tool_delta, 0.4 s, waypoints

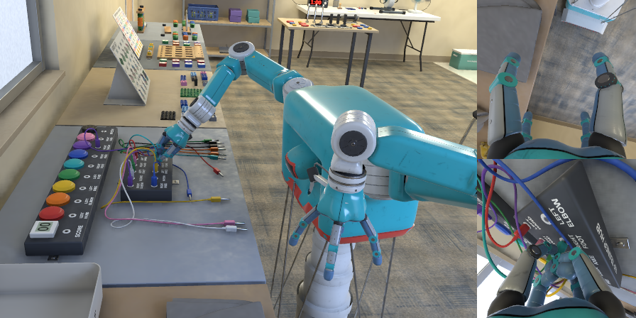R -224 659 1441, -64 73 -22, 33 1 -94, 8, tips 0 -6 121, -12 0 96, 0 15 124, 18 0 76. L 198 480 706, 0 100 0, 31 0 95, 126, tips 0 73 123, 73 0 123, 0 -73 123, -73 0 123. Base. Camera 1506, 3 41 91, 100 -6 0

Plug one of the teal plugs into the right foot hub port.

R495507497515499518492t500524480i494500488m500476485r500500504 L499499501500500500500 B500500500
